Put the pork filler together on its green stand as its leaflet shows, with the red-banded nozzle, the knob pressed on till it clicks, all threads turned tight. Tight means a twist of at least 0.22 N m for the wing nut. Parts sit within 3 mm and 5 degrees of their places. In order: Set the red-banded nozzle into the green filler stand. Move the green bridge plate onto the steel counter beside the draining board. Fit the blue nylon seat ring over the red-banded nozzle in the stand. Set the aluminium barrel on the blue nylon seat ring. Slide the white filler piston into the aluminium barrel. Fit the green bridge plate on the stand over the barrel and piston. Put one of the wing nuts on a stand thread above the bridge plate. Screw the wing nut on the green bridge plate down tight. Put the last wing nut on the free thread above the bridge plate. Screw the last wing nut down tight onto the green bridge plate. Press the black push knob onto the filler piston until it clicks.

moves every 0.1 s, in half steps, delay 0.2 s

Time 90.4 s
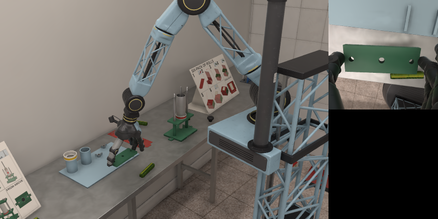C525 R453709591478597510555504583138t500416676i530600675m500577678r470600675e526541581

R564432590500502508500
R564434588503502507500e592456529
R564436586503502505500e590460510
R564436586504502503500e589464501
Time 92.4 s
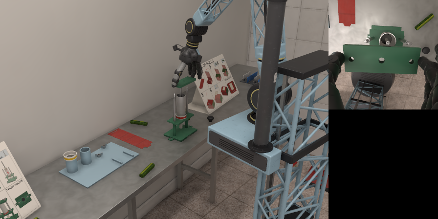C525 R525658680483598511561501579138t500416676i530599675m500577678r470600675e589517597

hold
R500498498
R500500500
hold
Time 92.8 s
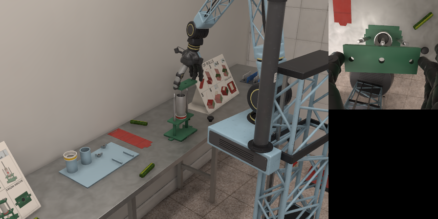C525 R527661681483598512561501579138t500416676i530599675m500576678r470600675e587517600

hold
hold
hold
R498498500
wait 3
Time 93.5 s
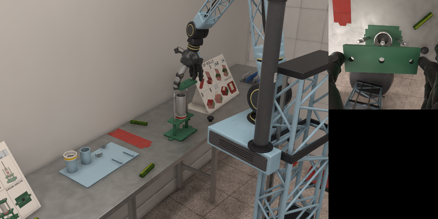C525 R526661681483598512561501579138t500416676i530599675m500576678r470600675e587517600

R486498511
R471498521
R471504523
R481512515
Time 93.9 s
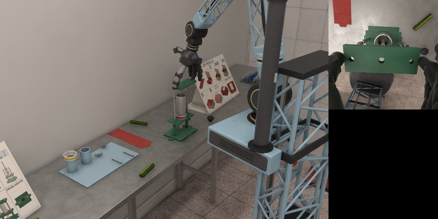C525 R524661683483598512561501579138t500416676i530599675m500576678r470600675e586518600

R493508507
R498502502
R500498500500502500500
hold
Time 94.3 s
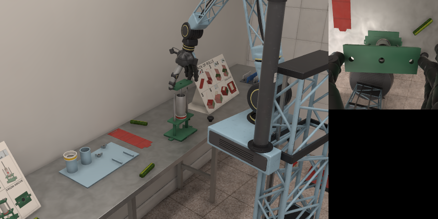C525 R521663686484598512561500579138t500416676i530599675m500576678r470600675e582519604

hold
hold
R502502498
R500506500
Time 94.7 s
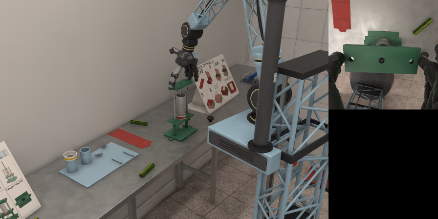C525 R521663686484598512562500579138t500416676i530599675m500576678r470600675e582519604

R500510500
R500510500
R502508498
R502508500
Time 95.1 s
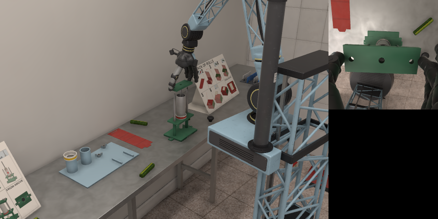C525 R521665686484598512561500579138t500416676i530599675m500576678r470600675e581519605

R500508500
R500508500500498500500
R500508500
R502510502
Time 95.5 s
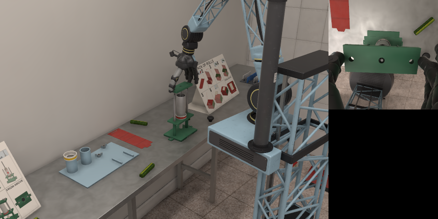C525 R521667686484598512561500579138t500416676i530599675m500576678r470600675e580520606

R502510502
R500510500
R500508500m500473502
R500508500
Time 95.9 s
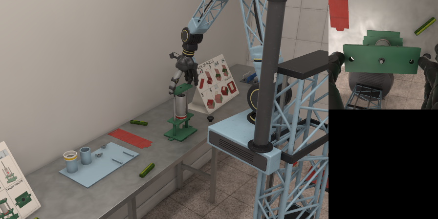C525 R521669686484598512561501580138t500416676i530599675m500576678r470600675e579520608

R502510500
R500510500
R500510500
R500510498
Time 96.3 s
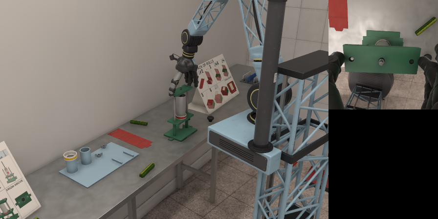C525 R521672686484598512561500580138t500416676i530599675m500577678r470600675e578521609

R500510498
R500510500
R500510500
R500510500
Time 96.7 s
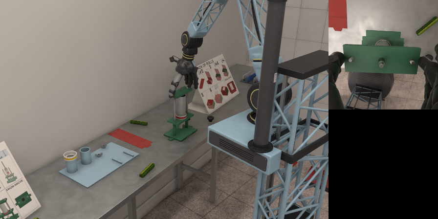C525 R521674686484598512561500580138t500416676i530599675m500577678r470600675e576522611

R500508500
R500508500
R500510498
R500510500
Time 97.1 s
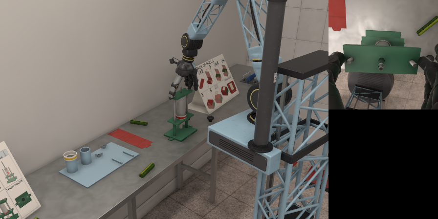C525 R521676686484598512561500579138t500416676i530599675m500577678r470600675e575522612

R500498500
hold
hold
hold
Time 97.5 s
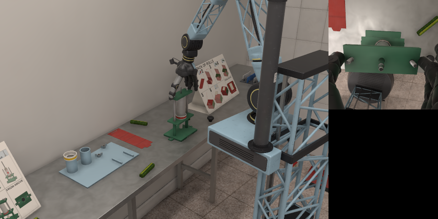C525 R521677686484598512561500579138t500416676i530599675m500577678r470600675e575522613

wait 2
R500502500t500513503m500483502
Rt500503501m500496501
Rt500499500m500501500
R502500500
Rt500499500
Rm500501500
Rt500497501m500503501
Rt500495501i500510494m500510500r500510494
Rt500494500i500517489m500510500r500517489
Rt500497500i500518487m500506500r500518487
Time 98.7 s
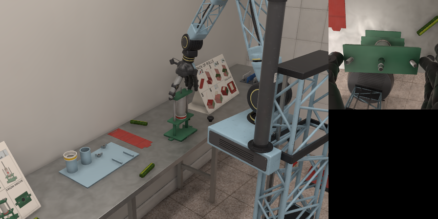C525 R521677686484598512561500580145t500412676i530599675m500580677r470600675e575522613

R500496500i500513491r500513491
R500482500t500501500i500510492r500510492
R500464500t500502500
R500448498i500504497r500504497
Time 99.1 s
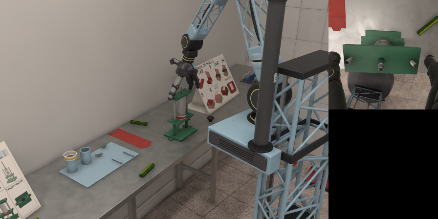C525 R521677686484598512561500580152t500407676i530617663m500590678r470617663e575522613

R500442498i500502498r500502498
R500448500
R500462502500500498500i500501499r500501499
R498480502i500504496r500504496
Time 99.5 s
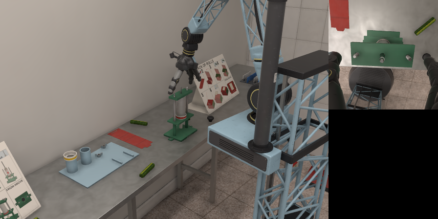C525 R521667685484598512561500579152t500409676i530624658m500590678r470624658e580520607

Rr500504496
hold
Rr500504496
R498498498t500502500i500502498m500497500r500503497
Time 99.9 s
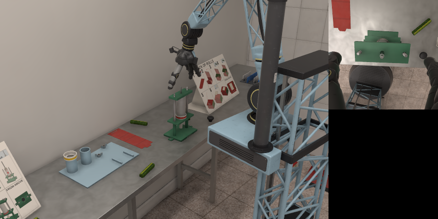C525 R521662686484598512561500579152t500409676i530622659m500590678r470622659e582519604

R484490489500490500500t500505500m500494500
R465484479500476500500t500508500m500491500
R447486469500460498500t500510500i500503497m500490500
R438494465502450498500t500510500m500490500
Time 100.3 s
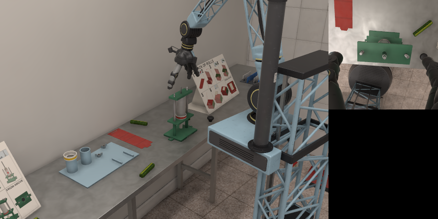C525 R518660684484598511557500583149t500413676i530621660m500585678r470621660e582519603

R434510462504442499500t500508499m500490500
R436522463506438499500t500507499m500490500
R442528466509438498500t500506499m500489500
R445528467511438498500t500507500m500489500
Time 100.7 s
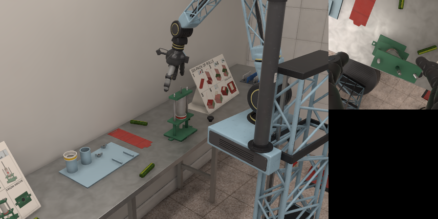C525 R505661677482598507521497598125t500424676i530621661m500572678r470621660e579520604

R447526469512438500500t500508500m500489500
R449524469512440500500t500508500m500489500
R451524472513440498500t500509500m500488500
R453524472515440499500t500509500m500488500
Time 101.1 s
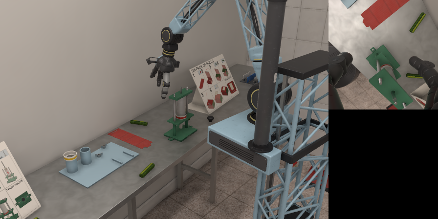C525 R493667670481598506475489596104t500431676i530621661m500559678r470621660e573522609

R454524473516440499500t500509500m500488500
R456522473516440499500t500509500m500488500
R454522473517440497500t500509500m500488500
R454522473515440497500t500509500m500488500
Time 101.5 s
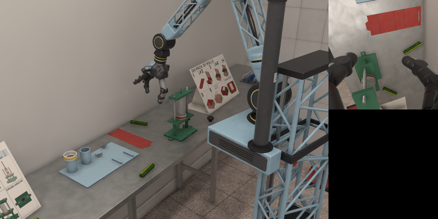C525 R484671665480598507439482577083t500440676i530621661m500546678r470621660e568524612

R456522473515440497500t500510500m500489500
R458522473515440497500t500511500m500494500
R458522473515440497500t500512500m500495500
R458522475513440496500t500512500m500496500
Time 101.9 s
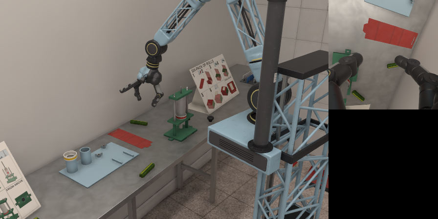C525 R473677659479597509409477534056t500451676i530621661m500530678r470621660e563527616

R458522475513438494500t500512500
R456522475512438492500t500512500
R456524475512440492500t500502499m500495499r500503497
R456524475510440492500t500506498i500501499m500488497r500501499
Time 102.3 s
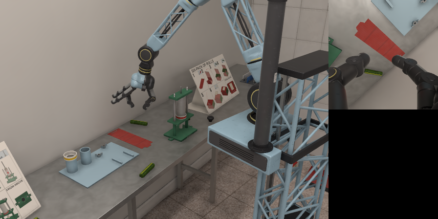C525 R464682654479597509403480488039t500464676i530621661m500526678r470621660e557531620

R456526475510438492500t500502500i500504496m500501500r500504496
R456526475508440491500t500502500m500501500
R454528475508440491500t500506499i500502498m500495498r500502498
R454528475506440489500t500501501i500505495m500503501r500505496
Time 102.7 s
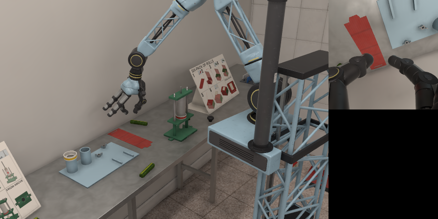C525 R454687648483598507418490444028t500470675i530620661m500521677r470620661e549537626

R453530472506438489500t500501500i500505496m500500501
R451534472506438489500t500500501i500505496m500506502r500505496
R451536472504438491500i500505496m500504501r500504496
R447536471502440490500r500502498
